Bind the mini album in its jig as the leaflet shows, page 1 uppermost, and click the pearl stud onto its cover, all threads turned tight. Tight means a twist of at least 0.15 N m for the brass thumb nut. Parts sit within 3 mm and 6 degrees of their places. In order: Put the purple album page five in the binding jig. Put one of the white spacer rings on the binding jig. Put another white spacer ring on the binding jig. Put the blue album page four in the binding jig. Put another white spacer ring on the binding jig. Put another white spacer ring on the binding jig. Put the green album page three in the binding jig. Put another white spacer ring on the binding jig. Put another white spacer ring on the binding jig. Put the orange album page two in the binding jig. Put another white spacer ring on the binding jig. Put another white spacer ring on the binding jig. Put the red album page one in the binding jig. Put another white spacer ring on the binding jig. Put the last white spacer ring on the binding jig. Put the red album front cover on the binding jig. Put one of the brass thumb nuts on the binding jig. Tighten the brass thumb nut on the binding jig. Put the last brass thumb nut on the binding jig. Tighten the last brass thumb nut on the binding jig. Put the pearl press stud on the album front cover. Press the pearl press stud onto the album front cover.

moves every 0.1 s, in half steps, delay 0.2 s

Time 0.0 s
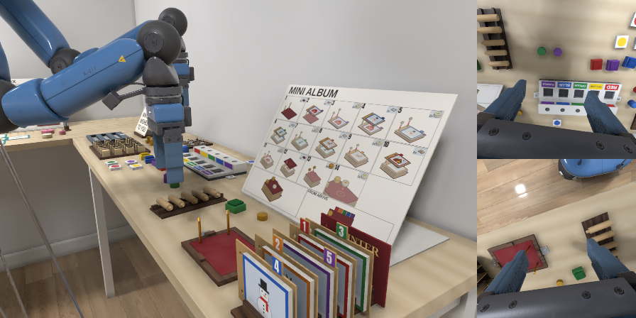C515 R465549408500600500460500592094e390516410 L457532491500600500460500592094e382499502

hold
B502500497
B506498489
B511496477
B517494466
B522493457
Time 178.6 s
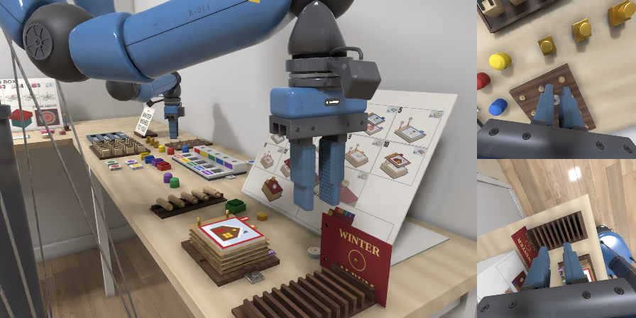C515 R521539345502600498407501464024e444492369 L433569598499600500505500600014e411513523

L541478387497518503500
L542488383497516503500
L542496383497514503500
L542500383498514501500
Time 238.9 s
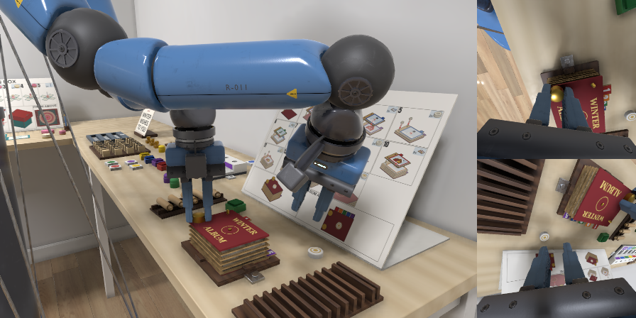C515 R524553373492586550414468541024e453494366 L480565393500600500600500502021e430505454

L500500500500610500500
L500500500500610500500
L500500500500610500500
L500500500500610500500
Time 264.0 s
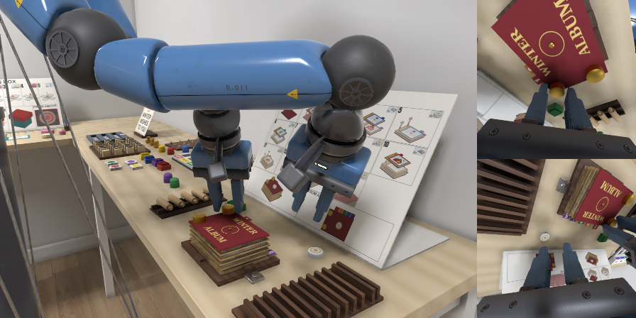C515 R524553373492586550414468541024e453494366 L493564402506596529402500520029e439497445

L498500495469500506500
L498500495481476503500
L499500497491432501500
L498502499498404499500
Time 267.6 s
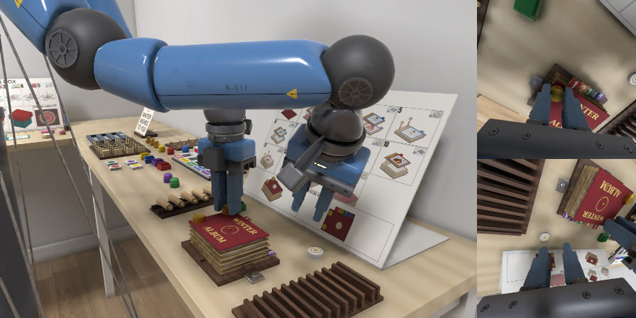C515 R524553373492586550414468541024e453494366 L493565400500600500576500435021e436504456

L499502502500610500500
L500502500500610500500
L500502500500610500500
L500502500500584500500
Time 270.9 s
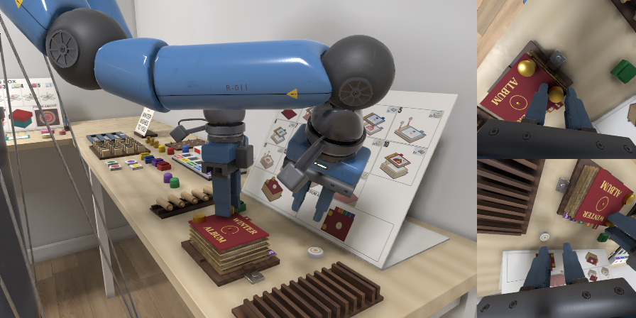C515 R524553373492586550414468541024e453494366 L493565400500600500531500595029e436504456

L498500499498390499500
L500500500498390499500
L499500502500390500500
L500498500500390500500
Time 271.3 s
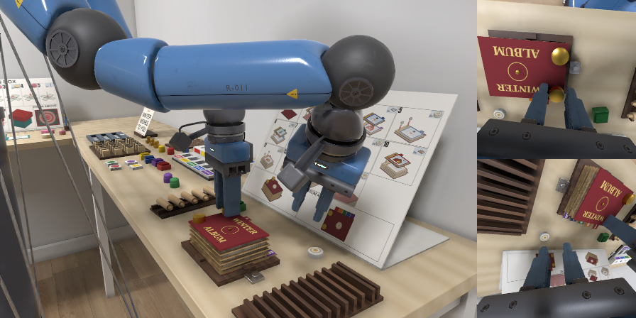C515 R524553373492586550414468541024e453494366 L493565400500600500449500586029e436504456

L500498500500392500500
L500498500500392500500
L500500500500390500500
L500500500500390500500
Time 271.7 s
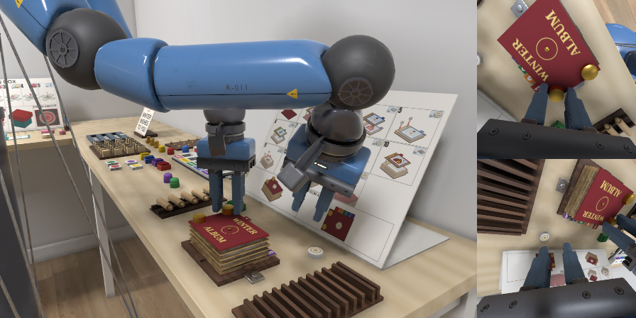C515 R524553373492586550414468541024e453494366 L493565400500600500402500520029e436504456

L500500500500398500484
L500498500500436500500
hold
hold
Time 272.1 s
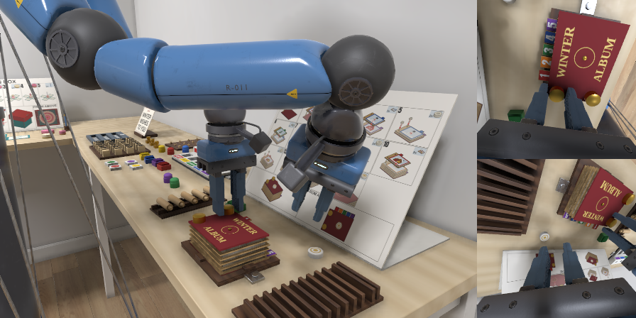C515 R524553373492586550414468541024e453494366 L493565400500600500416500446029e436504456

L498500499500508500500
L497500501500546500500
L497500501500588500500
L500500500500606500500
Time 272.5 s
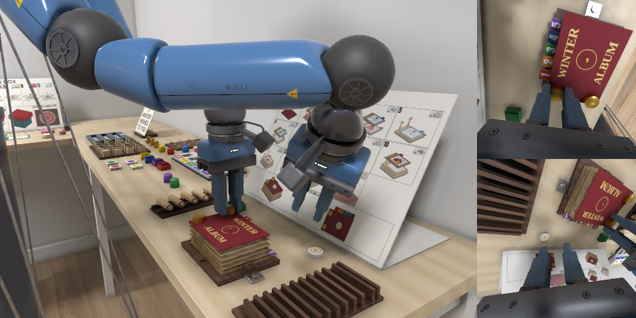C515 R524553373492586550414468541024e453494366 L493565400500600500414500449022e436504456

L500500500500610500500
L500500500500610500500
L500500500500610500500
L500500500500610500500
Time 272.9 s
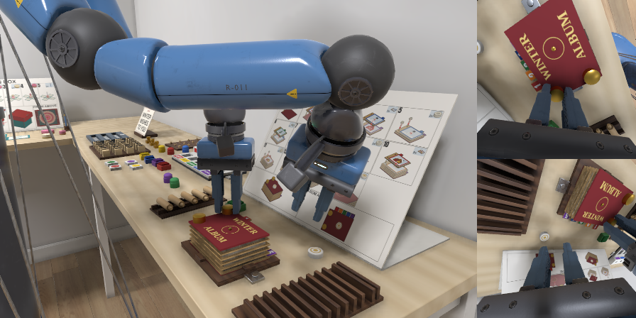C515 R524553373492586550414468541024e453494366 L493565400500600500404500526022e436504456

L500500500500610500500
L500500500500610500500
L500500500500610500500
L500500500500610500500
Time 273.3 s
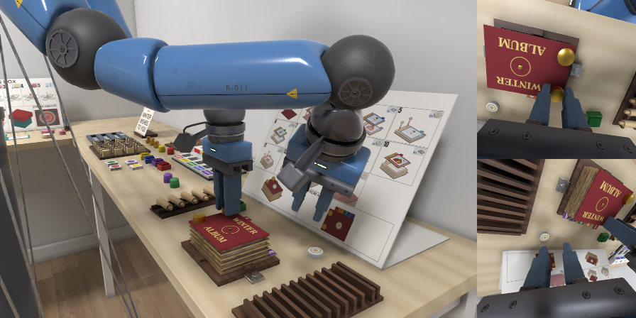C515 R524553373492586550414468541024e453494366 L493565400500600500455500589022e436504456

L500500500500610500500
L500500500500610500500
L500500500500610500500
L500500500500610500500
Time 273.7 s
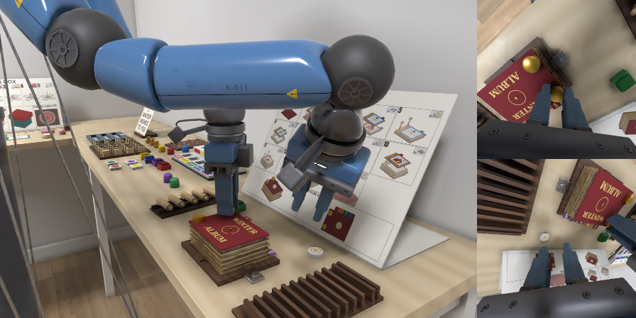C515 R524553373492586550414468541024e453494366 L493565400500600500537500593022e436504456

L500500500500610500500
L500500500500610500500
L500500500500610500500
L500500500500610500500
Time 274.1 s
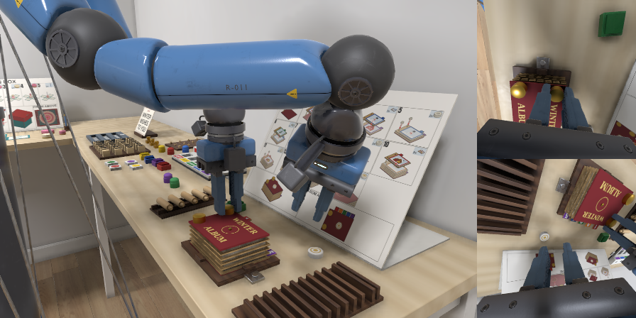C515 R524553373492586550414468541024e453494366 L493565400500600500594500534022e436504456

L500500500500610500500
L500500500500610500500
L500500500500610500500
L500500500500610500500
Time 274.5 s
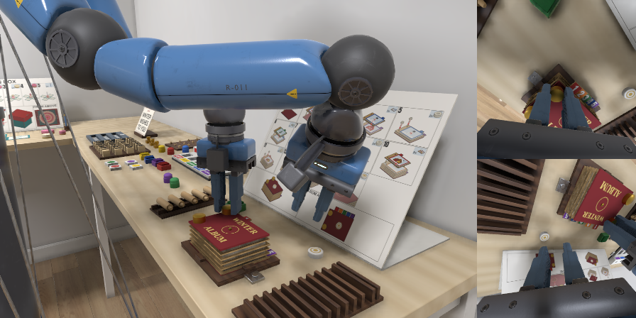C515 R524553373492586550414468541024e453494366 L493565400500600500588500452022e436504456

L500500500500610500500
L500500500500610500500
L500500500500610500500
L500500500500610500500
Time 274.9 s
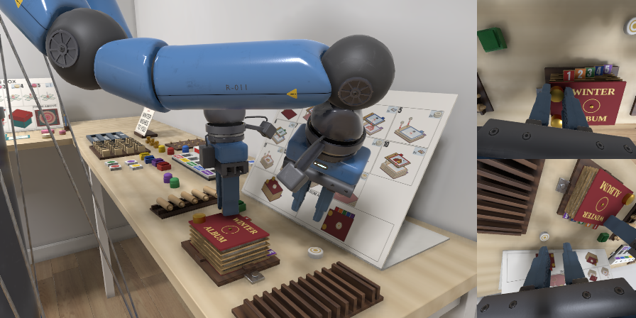C515 R524553373492586550414468541024e453494366 L493565400500600500523500403022e436504456

L500500500500602500500
L500500500500562500500
hold
L500500500500504500500
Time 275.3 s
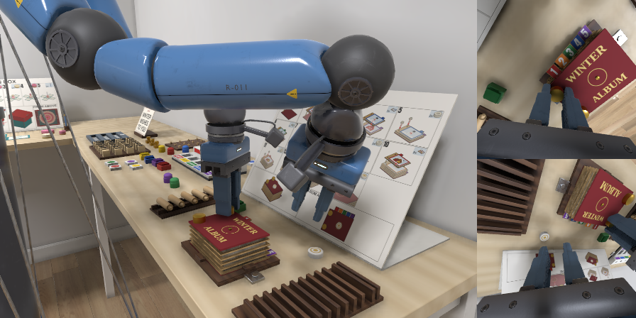C515 R524553373492586550414468541024e453494366 L493565400500600500449500414022e436504456

hold
hold
L500500500500498500510
L500500500500498500507
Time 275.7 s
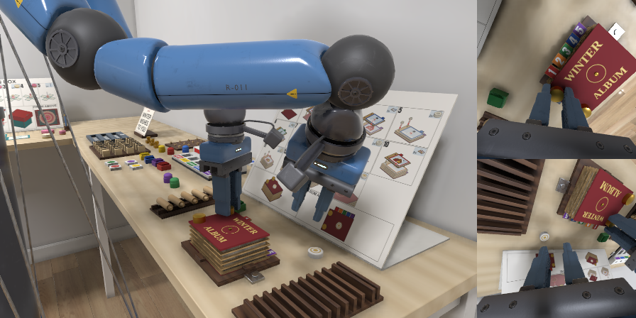C515 R524553373492586550414468541024e453494366 L493565400500600500445500417022e436504456

hold
hold
L498500499500494500500
L498500499500454500500
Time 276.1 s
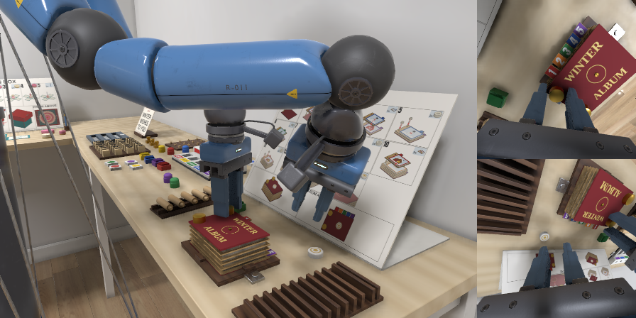C515 R524553373492586550414468541024e453494366 L493565400500600500446500416032e436504456

L499500502500412500500
L499500502500394500500
L500498500500390500500
L500498500500390500500
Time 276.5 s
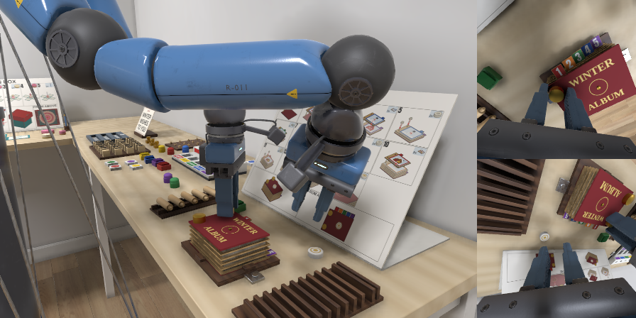C515 R524553373492586550414468541024e453494366 L493565400500600500488500401029e436504456

L500500500500390500500
L500500500500390500500
L500498500500390500500
L498498499500390500500
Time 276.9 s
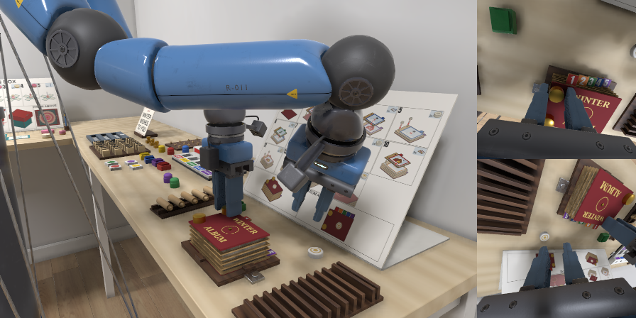C515 R524553373492586550414468541024e453494366 L493565400500600500566500425029e436504456

L498500499500392500500
L500500500500390500500
L500500500500390500500
L500498500500390500500
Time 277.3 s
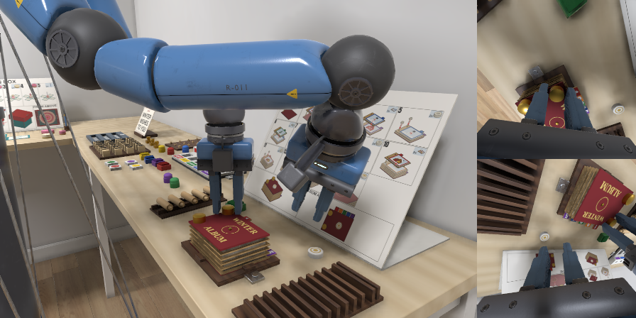C515 R524553373492586550414468541024e453494366 L493565400500600500600500499029e435504456

L499498502500390500500
L499500502500390500500
L500500500500392500500
L500498500500390500500
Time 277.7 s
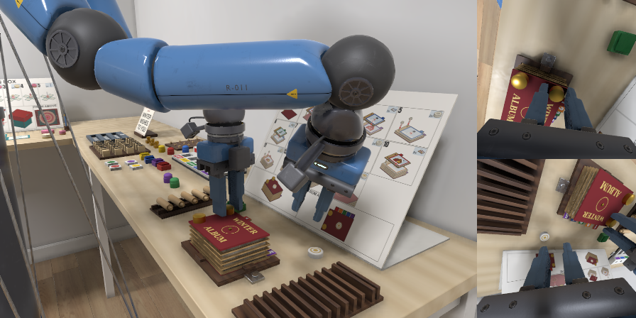C515 R524553373492586550414468541024e453494366 L493565400500600500567500574029e436504456

L500500500500390500500
L500500500500390500500
L500498500498390499500
L498500499498390499500
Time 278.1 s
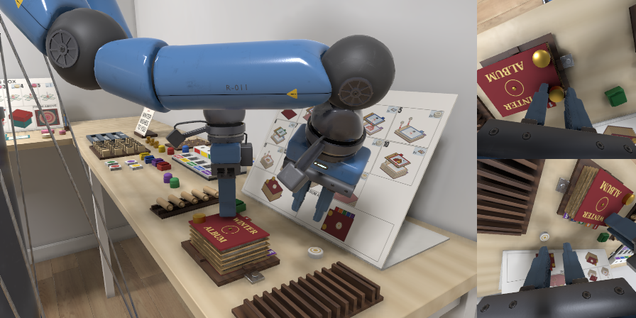C515 R524553373492586550414468541024e453494366 L493565400500600500489500599029e436504456

L497500501500392500500
L500498500500392500500
L500498500500390500500
L500500500500390500500
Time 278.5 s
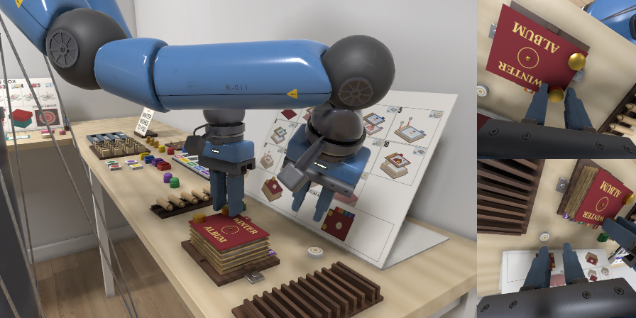C515 R524553373492586550414468541024e453494366 L493565400500600500419500559029e436504456

L500500500500390500500
L500500500500390500500
L499500502500398500484
L499500502500438500500
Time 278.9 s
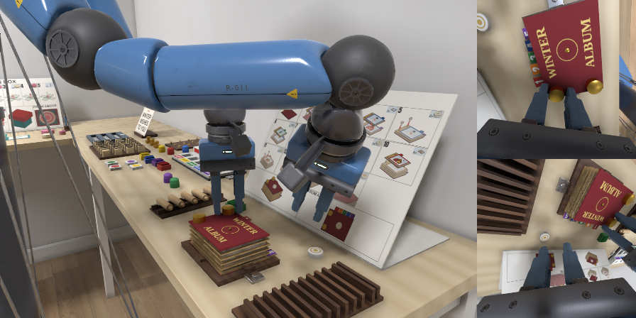C515 R524553373492586550414468541024e453494366 L493565400500600500402500478029e436503456

L498500499500478500500
hold
L500498500500508500500
L500500500500548500500
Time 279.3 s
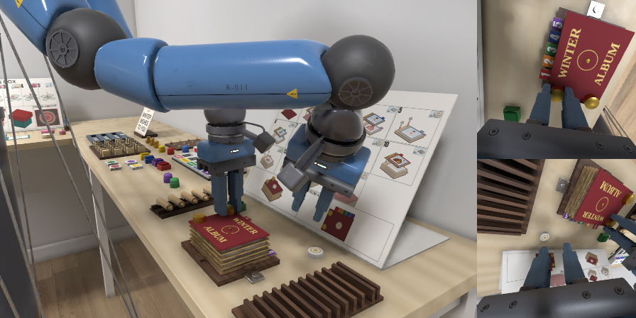C515 R524553373492586550414468541024e453494366 L493565400499600500418500442021e436504456

L500500500500588500500
L498500499500606500500
L498500499500610500500
L500500500500610500500
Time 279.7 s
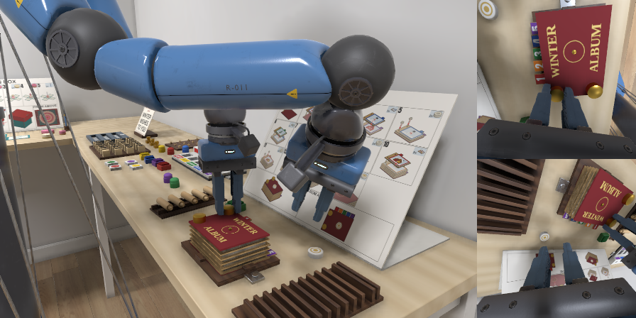C515 R524553373492586550414468541024e453494366 L493565400500600500401500484021e436503456

L500500500500610500500
L500500500500610500500
L500500500500610500500
L500500500500610500500
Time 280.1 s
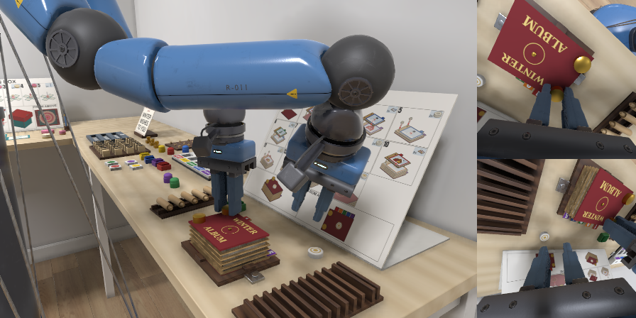C515 R524553373492586550414468541024e453494366 L493565400500600500423500564021e436504456

L500500500500610500500
L500500500500610500500
L500500500500610500500
L500500500500610500500
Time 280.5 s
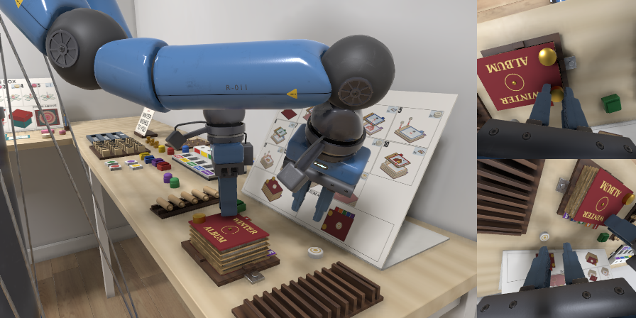C515 R524553373492586550414468541024e453494366 L493565400500600500496500600021e436504456

L500500500500610500500
L500500500500610500500
L500500500502610501500
L499500502502610501500
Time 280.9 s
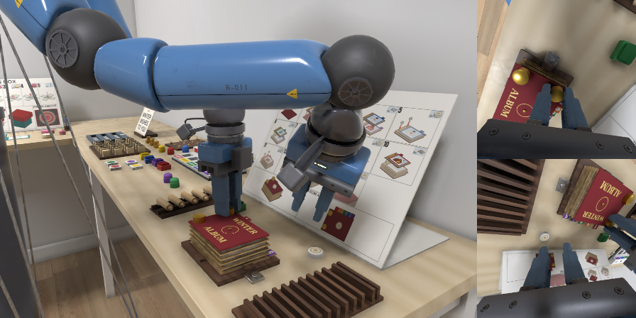C515 R524553373492586550414468541024e453494366 L493565400500600500572500569021e436504456

L500500500500610500500
L500500500500610500500
L500500500500610500500
L500500500500610500500
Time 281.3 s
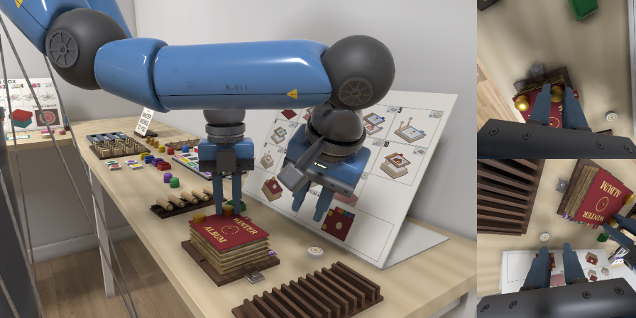C515 R524553373492586550414468541024e453494366 L493565400500600500600500492021e436504456

L500500500500610500500
L500500500500610500500
L500500500500610500500
L500500500500610500500
